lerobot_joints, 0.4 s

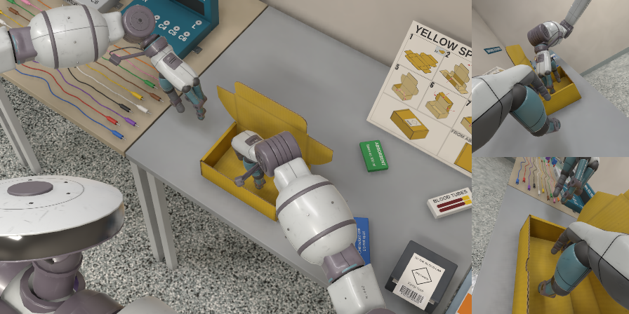R joints 81 36 -66 107 60 -62 -1, 683 21 43, 7 -4 -100, 44 90 0, 49, tips 21 11 153, 21 106 155, 9 54 93. L joints 100 58 -85 89 138 -62 -77, 700 223 115, -6 -33 -94, 0 94 -33, 30, tips 21 -23 153, 22 -94 154, 9 -54 90. Torso joints 450. Base. Camera -56 -478 1483, 44 32 -84, 59 -81 0
{"right_j1.pos": 81.4, "right_j2.pos": 35.6, "right_j3.pos": -66.5, "right_j4.pos": 107.1, "right_j5.pos": 60.1, "right_j6.pos": -62.3, "right_j7.pos": -1.1, "right_grip.pos": 41, "right_thumb_x.pos": 21.2, "right_thumb_y.pos": 10.6, "right_thumb_z.pos": 153.3, "right_index_x.pos": 21.3, "right_index_y.pos": 106.0, "right_index_z.pos": 154.9, "right_middle_x.pos": 8.8, "right_middle_y.pos": 54.4, "right_middle_z.pos": 92.5, "left_j1.pos": 100.5, "left_j2.pos": 57.9, "left_j3.pos": -85.3, "left_j4.pos": 88.8, "left_j5.pos": 138.1, "left_j6.pos": -62.1, "left_j7.pos": -77.4, "left_grip.pos": 25, "left_thumb_x.pos": 21.2, "left_thumb_y.pos": -23.0, "left_thumb_z.pos": 153.3, "left_index_x.pos": 21.5, "left_index_y.pos": -93.7, "left_index_z.pos": 154.5, "left_middle_x.pos": 9.0, "left_middle_y.pos": -53.8, "left_middle_z.pos": 90.0, "t1.pos": 450.3, "forward.pos": 0.0, "left.pos": 0.0, "turn_left.pos": 0.0}

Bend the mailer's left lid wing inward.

{"right_j1.pos": 80.1, "right_j2.pos": 33.7, "right_j3.pos": -68.5, "right_j4.pos": 103.5, "right_j5.pos": 61.0, "right_j6.pos": -59.0, "right_j7.pos": -8.6, "right_grip.pos": 41, "right_thumb_x.pos": 21.4, "right_thumb_y.pos": 11.2, "right_thumb_z.pos": 153.3, "right_index_x.pos": 21.3, "right_index_y.pos": 105.7, "right_index_z.pos": 154.9, "right_middle_x.pos": 8.8, "right_middle_y.pos": 54.4, "right_middle_z.pos": 91.8, "left_j1.pos": 102.2, "left_j2.pos": 48.1, "left_j3.pos": -84.3, "left_j4.pos": 68.1, "left_j5.pos": 141.4, "left_j6.pos": -72.7, "left_j7.pos": -83.2, "left_grip.pos": 44, "left_thumb_x.pos": 21.0, "left_thumb_y.pos": -7.9, "left_thumb_z.pos": 153.2, "left_index_x.pos": 21.1, "left_index_y.pos": -108.6, "left_index_z.pos": 154.4, "left_middle_x.pos": 9.0, "left_middle_y.pos": -54.0, "left_middle_z.pos": 92.6, "t1.pos": 449.4, "forward.pos": 0.1, "left.pos": -0.1, "turn_left.pos": 0.0}
